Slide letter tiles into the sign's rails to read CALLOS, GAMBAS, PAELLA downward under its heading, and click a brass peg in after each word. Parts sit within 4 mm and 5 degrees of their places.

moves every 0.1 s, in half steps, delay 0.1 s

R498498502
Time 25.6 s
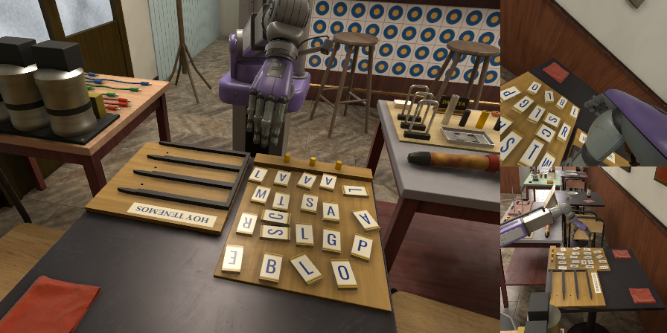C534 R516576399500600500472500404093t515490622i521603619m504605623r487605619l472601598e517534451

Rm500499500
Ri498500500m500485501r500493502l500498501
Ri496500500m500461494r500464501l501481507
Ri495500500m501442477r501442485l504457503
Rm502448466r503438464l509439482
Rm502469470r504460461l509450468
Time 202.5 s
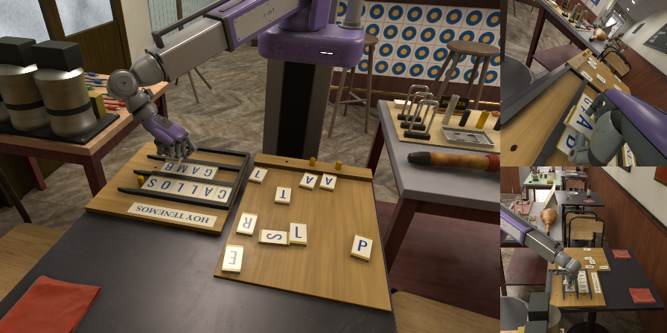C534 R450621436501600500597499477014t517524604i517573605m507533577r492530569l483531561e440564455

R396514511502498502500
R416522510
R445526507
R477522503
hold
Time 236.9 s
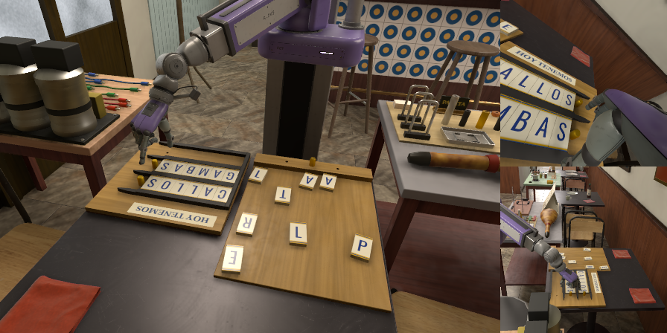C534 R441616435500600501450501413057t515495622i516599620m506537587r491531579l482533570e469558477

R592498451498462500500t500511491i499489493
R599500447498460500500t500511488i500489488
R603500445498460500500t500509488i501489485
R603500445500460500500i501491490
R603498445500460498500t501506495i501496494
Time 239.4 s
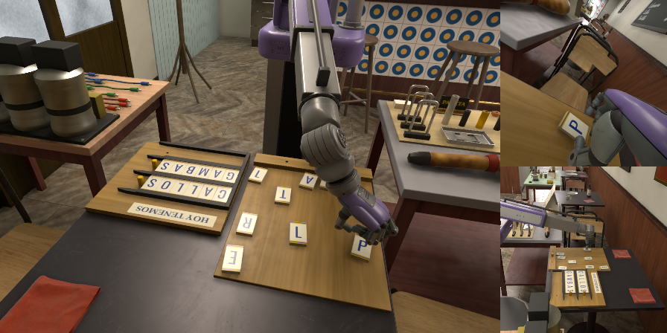C534 R563625369499600500591501459021t516520605i517577605m506536587r491532578l482532570e537567401

hold
hold
hold
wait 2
R497496504
hold
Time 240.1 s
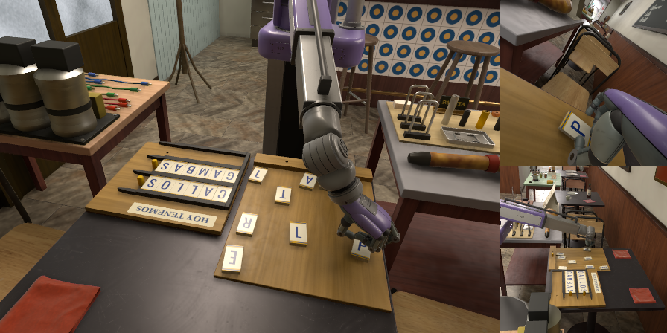C534 R564627368500600500591500459021t516520605i517577605m506536587r491532578l482532570e537569400

hold
hold
R498510500
R496522497
R496524499
R498520502
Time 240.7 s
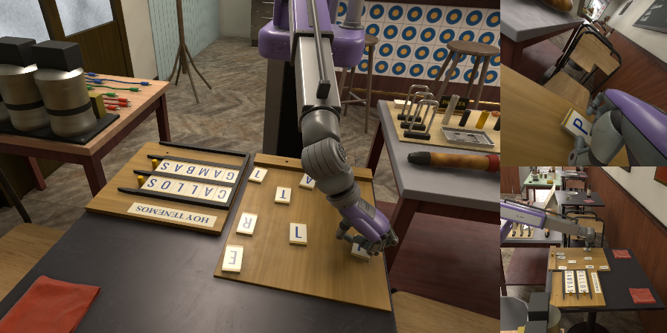C534 R563630368500600500591500459021t516520605i517577605m506536587r491532578l482532570e537571400

R500514502
R500510502
R498506502500500502500
Rt501501499i500498500
R500504502t501504499i500495501
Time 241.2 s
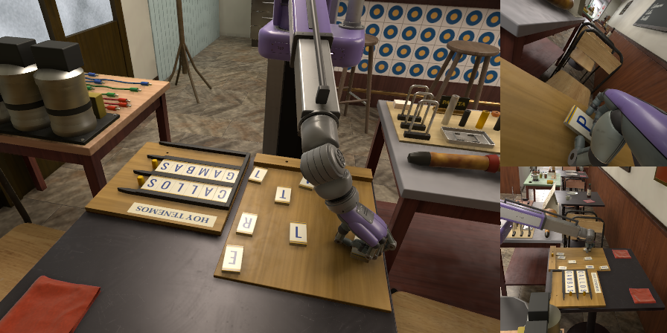C534 R563633368500600500591500459021t516520605i517576605m506536587r491532578l482532570e537574400

hold
R498502502t501505499
Ri501495500
Rt500499500i500499500
Rt500501500i501496499m500499497r500499497l501500498
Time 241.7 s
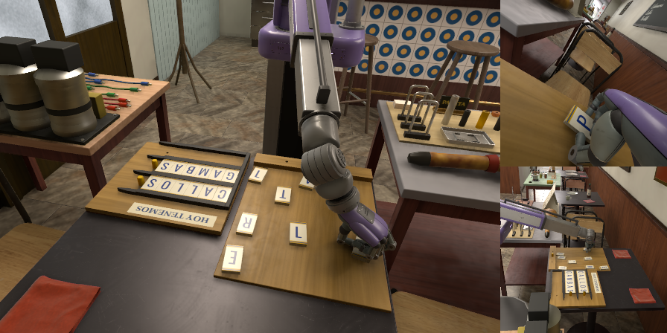C534 R563633368500600500591500459016t517524604i517574605m506536587r491532578l482532570e537574400

Rm500498496r500499496l501499496
Rt500503499m500498496r500499496
Rm500498496r500499496l501499496
Rm500498496r500499496l501499496
Rm500499496r500499496
Rm500499496r500499496l501500497
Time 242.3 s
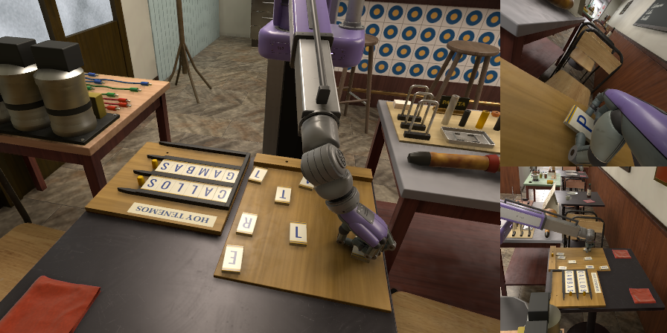C534 R563633368500600500591500459014t517524604i517574605m506533581r492530573l483531565e537574400

R498500502r500499496
hold
Rm500501498r500500497
R497492504
R497484504
R498474502
R493468503500502500500
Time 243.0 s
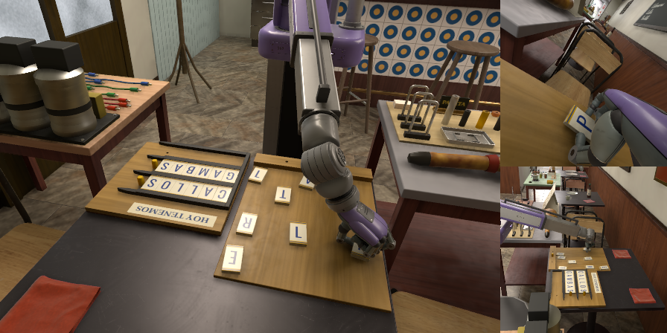C534 R563632368500600500591500459014t517524604i517573605m506533576r492529569l483531561e537573400

R478460508500512500500
R458456516500522500500
R441460521500532500500
R432470523500538500500
R428482524500542500500
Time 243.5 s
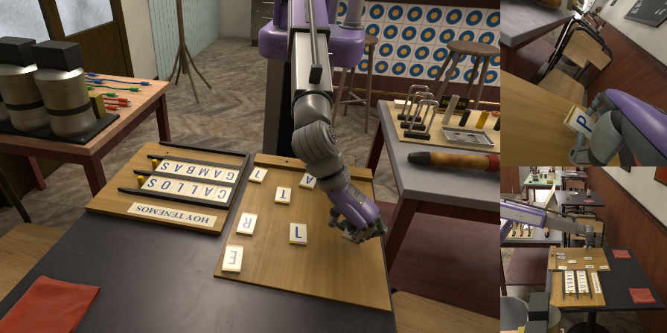C534 R556623371500600500585500447014t517524604i517573605m506533576r492529569l483531561e532565406

R427490526500540500500
R427496526500540500500
R427498526500540500500
R427498528500542502500
R429498528500542502500
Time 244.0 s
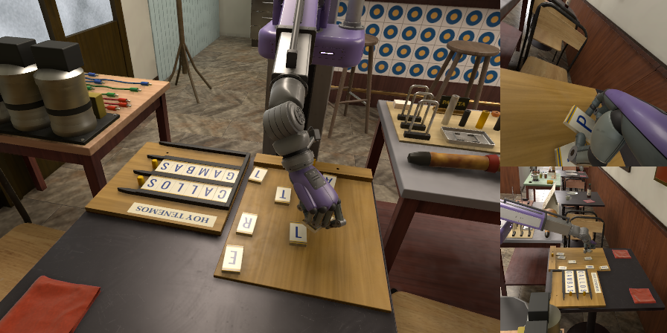C534 R537620377500600500560500420014t517524604i517573605m506533576r492529569l483531561e521563420

R431498529500540502500
R429498530500540502500
R430498533500540502500
R430498533500542500500
R432498533500540500500
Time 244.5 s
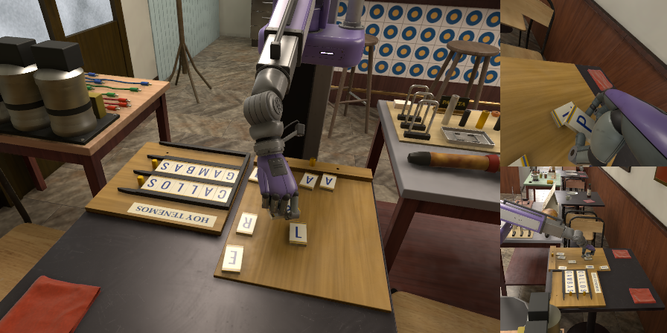C534 R519620384500600500527500404014t517524604i517573605m506533576r492529569l483531561e513562433

R432498535500540502500
R433498537500540502500
R433498539500542502500
R434500542502540502500
R434500544502540502500
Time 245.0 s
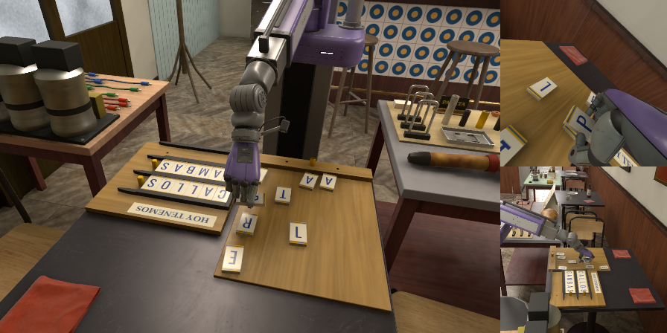C534 R501620393500600499490499400014t517524604i517573605m506533576r492529569l483531561e508561444

R436498544502540500500
R434498546500542500500
R436498546500542502500
R435500548502542502500
R437500550502542502500
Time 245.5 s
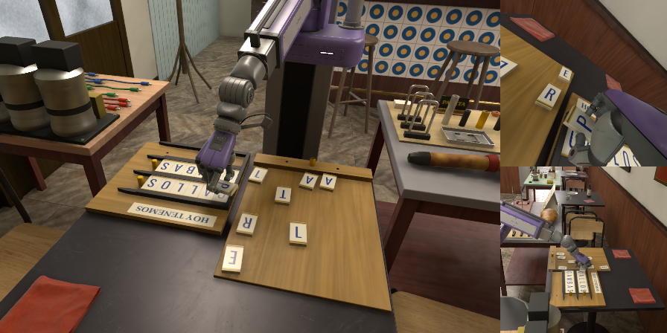C534 R484620404501600499455500411014t517524604i517573605m506533576r492529569l483531561e503561453

R436498552502542502500
R438498553502540502500
R438500555502540500500
R439500557502540500500
R439500559502542502500
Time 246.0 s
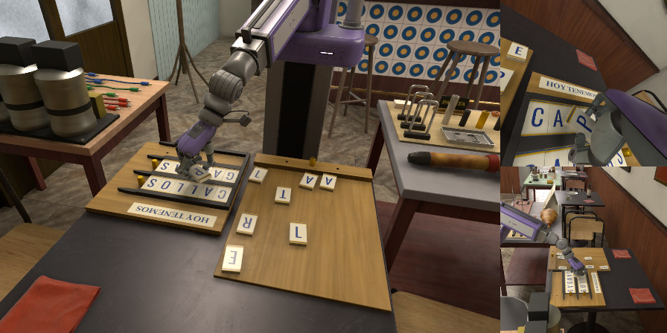C534 R468620418500600500426500433014t517524604i517573605m506533576r492529569l483531561e497561460

R441500559502542502500
R441500559502542500500
R441498561502540500500
R441498561502540500500
R440500563502542502500t501503499i500496499r500500498
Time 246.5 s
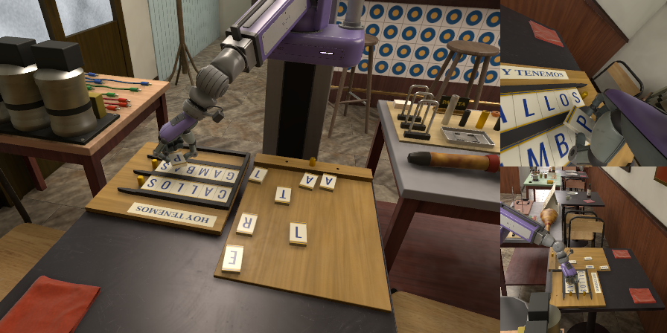C534 R453620433500600499407500464014t517524604i517573605m506533576r492529569l483531561e490560466

R442500564502542502500
R442502566502542500500
R442504566502540500500
R444512564502540500500
R450518557502536500500
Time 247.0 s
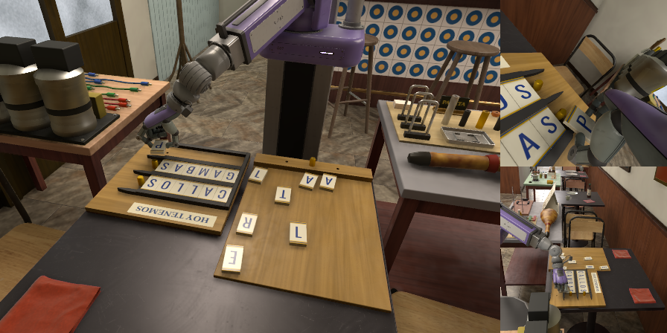C534 R438620449500600499400500500014t518524604i517573605m506533576r492529569l483531561e481561471

R463524541502528500500
R476524526502516500500
R489516512502508500500
R497506505
hold
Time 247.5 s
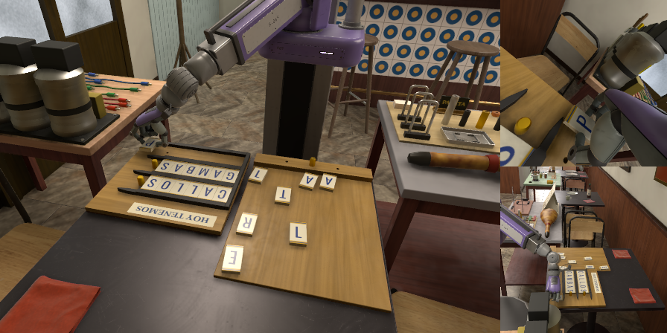C534 R429626459500600499402500520014t518524604i517573605m506533576r492529569l483531561e473565473

hold
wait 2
R502500500
R502500498
hold
hold
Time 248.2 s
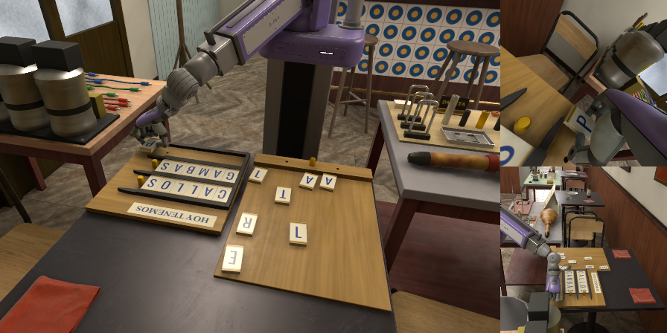C534 R430626459500600500402500521014t518524604i517573605m506533576r492529569l483531561e474566473

hold
R501500504500498500500
R503502507500496500500
R503510505
R502516502
R502516500
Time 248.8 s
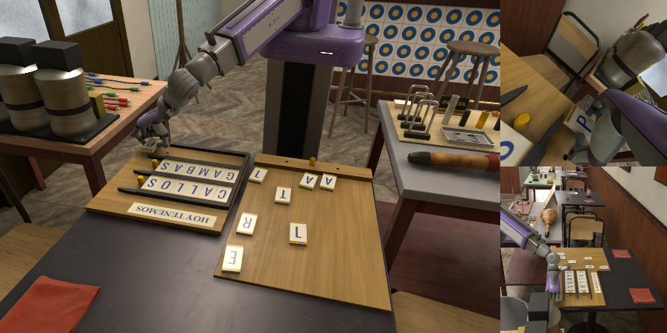C534 R430627459500600500402500519014t518524604i517573605m506533576r492529569l483531561e474567474

R500512500t500502499i500498499r500500499
R502506500t500501500i500499500
R506502499t500499500i500501500r499500500l500500499
R513498498r499500500l499500500
R515498499t500499500i500501500r500500499l500500501
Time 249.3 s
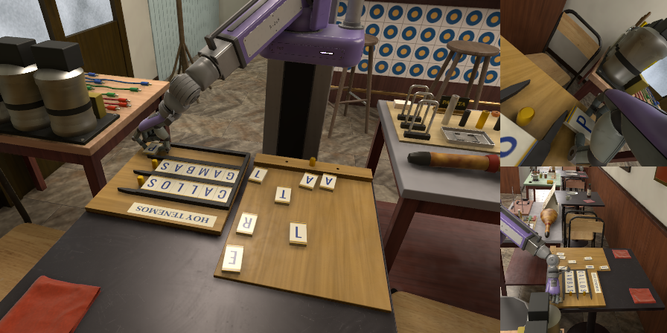C534 R431630459500600500402500519015t518523604i517573605m506533576r492529569l483531561e475569474

R519496498498502491500t500499501i500501500r501500500l501500501
R522494494497502483500t500498501i500502500l501500500
R522492494496502479500
R526492495496502479500
R545494491497502485500
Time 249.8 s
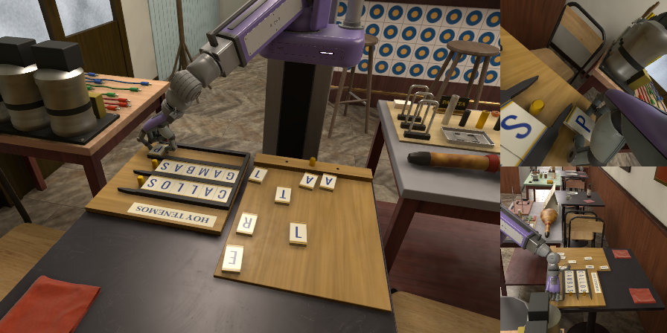C534 R436629458509600498402509520019t518521605i517576605m506533576r493529569l483531561e475566474

R564498486
R572500486
R564500488
R538498493
R513498497
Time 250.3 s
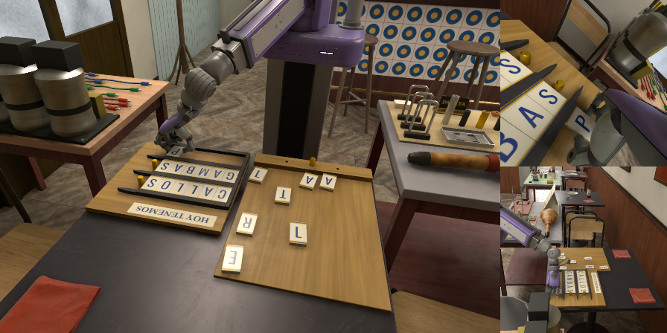C534 R451628455515599497403515521019t518521605i517576605m506533576r493529569l483531561e485564472

hold
R500500500
R500496500t500499501m500500502r499500502l500500502
R501484496t499499500m500501506r499500503l500501506
R505470487m500502507r499500504
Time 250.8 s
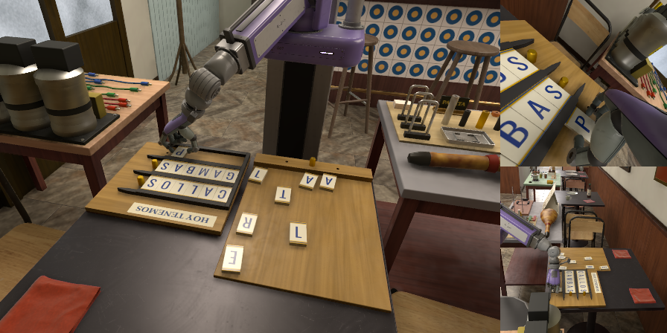C534 R453628454516599497403516521020t518520606i517576605m506533577r492529570l483531561e487564472

R513468458500500502500m500502507r500500504l500501506
R523472427500502502500m500502505r500501503
R529480406500502502500m500501504r500501503l500500504
R533486397500502502500l500501502
R538492393502502502500r500501502l500501502
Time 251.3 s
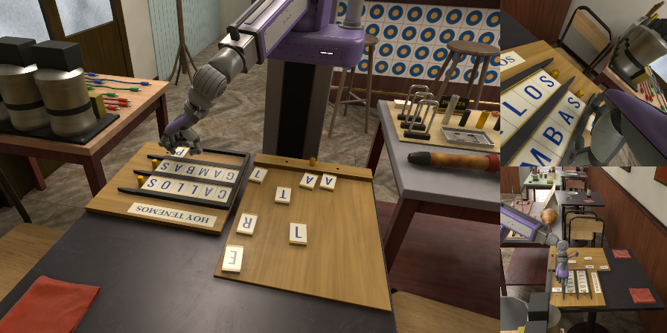C534 R458621438514599497403514522021t517520605i517576605m506536586r492530576l482531568e490559460

R540496394502504502500l500501502
R543498397500504502500
R549500400500502502500
R556500403499502504500
R563498409499502504500
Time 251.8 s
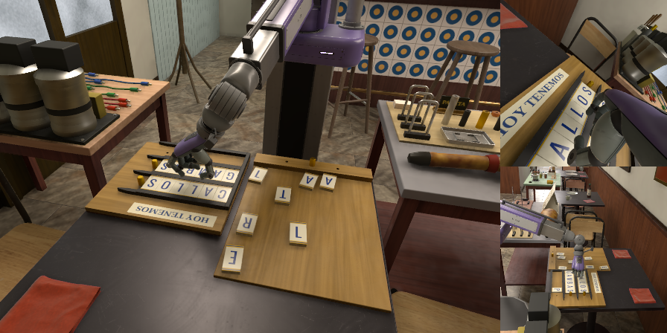C534 R469621411511599498404511525021t517520605i517576605m506536586r492531578l482532570e498560434

R573498421500504502500
R585498434500504502500
R597500452499504504500
R605498474501504504500
R611498498
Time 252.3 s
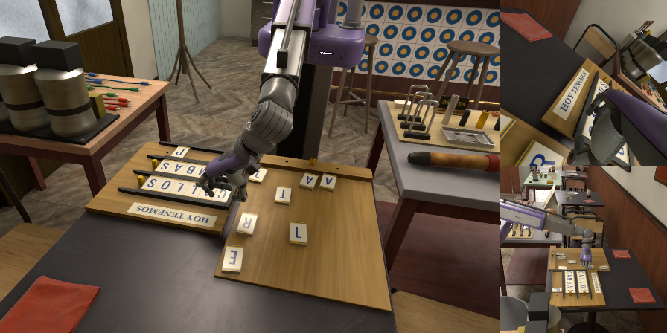C534 R491621393507600498404507528021t517520605i517576605m506536586r492531578l482532570e517561415

R609498518502502502500
R605500534500504502500
R603500545500504502500
R599498553502502502500
R596498558502502502500
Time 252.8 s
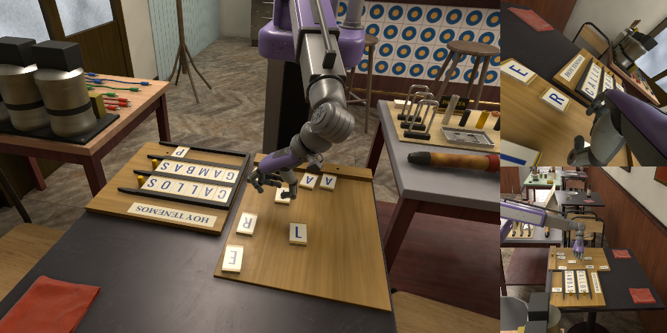C534 R519621399503600498405503531021t517520605i517576605m506536586r492531578l482532570e542562418

R596500562502502500500
R593502566502504500500
R588504567
R588508569502502500500
R583516566502502500500
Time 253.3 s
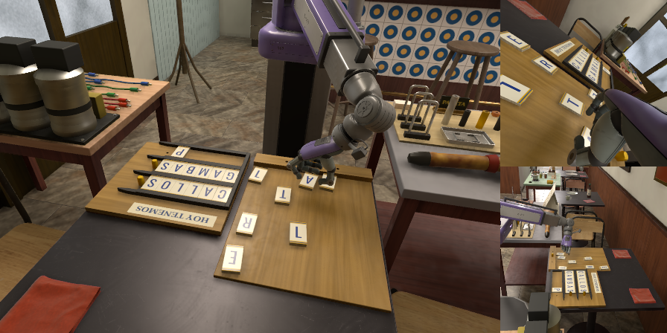C534 R543621415501600499406501533021t517520605i517576605m506536586r492531578l482532570e564563432

R572522559502502500500
R550524543
R529522526
R512514513
R501504504
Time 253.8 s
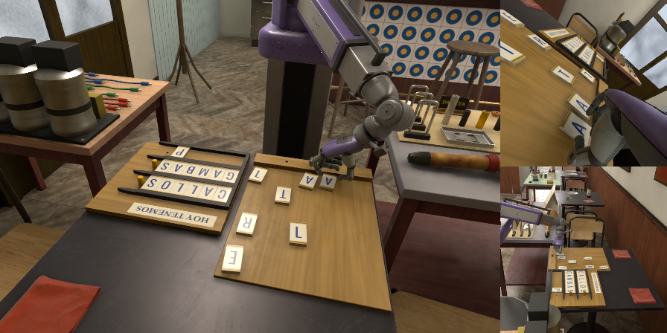C534 R558627426499600500406500534021t517520605i517576605m506536586r492531578l482532570e577567442

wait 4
R498498502
hold
hold
hold
R498510500500502500500
R498518500
